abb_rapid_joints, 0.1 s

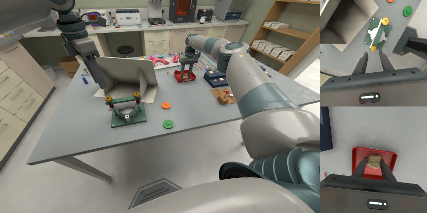R joints 95 32 -110 36 -74 83 7, 792 -458 21, 0 0 -100, 8 100 0, 49. L joints 108 27 -83 99 109 -102 -169, 564 95 238, 0 0 -100, -90 -44 0, 44. Torso joints 637. Camera 131 -26 501, 64 -21 -74, -31 -95 0
T_ROB_R: MoveAbsJ [94.7,31.8,-109.6,35.6,-73.5,83.2,6.8], vmax, fine, tool0;
T_ROB_R: g_MoveTo 49.4;
T_ROB_L: MoveAbsJ [108.2,27.0,-83.2,99.5,108.6,-101.7,-168.5], vmax, fine, tool0;
T_ROB_L: g_MoveTo 43.5;
Set_torso [637.3];

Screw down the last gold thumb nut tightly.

T_ROB_R: MoveAbsJ [94.9,31.8,-109.6,35.4,-73.5,83.4,6.2], vmax, fine, tool0;
T_ROB_R: g_MoveTo 62.1;
